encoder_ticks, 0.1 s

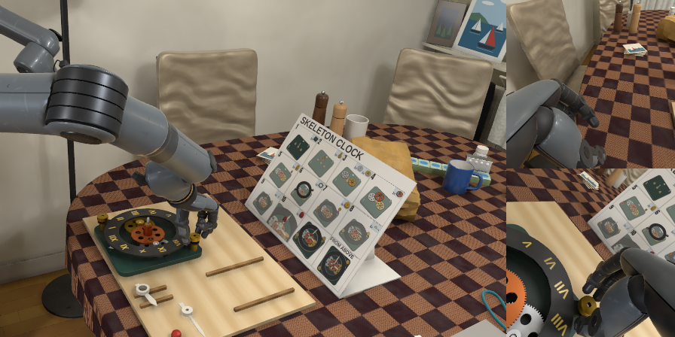R joints 92 83 -118 104 -113 21 -136, 542 -273 68, 1 -2 -100, 97 24 1, 30, tips 16 24 124, 26 70 125, 6 71 125, -13 40 67. L joints 75 94 -82 131 -127 46 -65, 496 167 175, 18 -51 -84, -87 -48 10, 13, tips 16 -26 123, 25 -67 125, 6 -43 74, -13 -40 67. Torso joints 617. Base. Camera -12 -1092 736, 59 68 -44, 79 -61 11
3090,2995,700,3233,767,2286,501,30,16,24,124,26,70,125,6,71,125,-13,40,67,2900,3115,1110,3537,608,2574,1309,13,16,-26,123,25,-67,125,6,-43,74,-13,-40,67,617,0,0,2048

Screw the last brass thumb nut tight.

3089,2995,700,3232,768,2286,502,20,16,30,124,25,64,125,6,65,125,-13,40,67,2900,3115,1110,3537,607,2575,1309,14,16,-26,123,25,-67,125,6,-43,75,-13,-40,67,617,0,0,2048
